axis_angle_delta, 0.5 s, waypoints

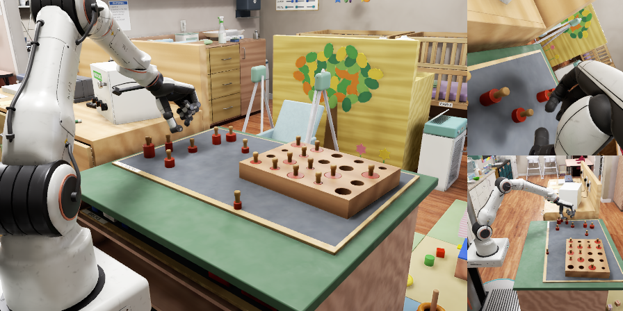R 708 354 102, 20 -31 -93, 93 35 8, 17, tips 24 40 154, 24 94 157, 9 62 105, -14 57 94, -30 55 85. Base. Camera -171 -627 494, 70 62 -35, 65 -76 -3

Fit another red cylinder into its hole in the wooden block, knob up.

position: -0.8 7.2 -1.6; rotation: 0.08 -0.01 1.00 11.0; thumb: 0.0 0.0 0.0; index: 0.0 -0.1 0.0; middle: 0.0 0.0 0.0; ring: 0.0 0.0 0.0; little: 0.0 0.0 0.0
base: 0.0 0.0 0.0
